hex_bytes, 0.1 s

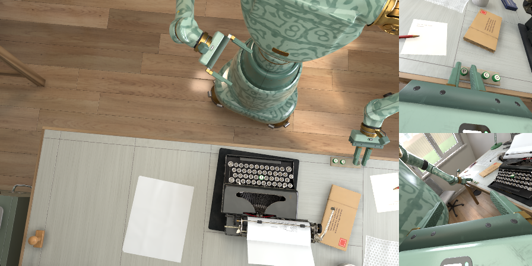R 129 1102 416, 84 26 -47, -53 27 -80, 110. L 611 1351 131, -9 58 -81, -99 0 10, 22. Base. Camera 1384, 0 98 18, 100 0 0

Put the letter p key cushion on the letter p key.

8008008008008008000007F4802804800800800CCE800800800
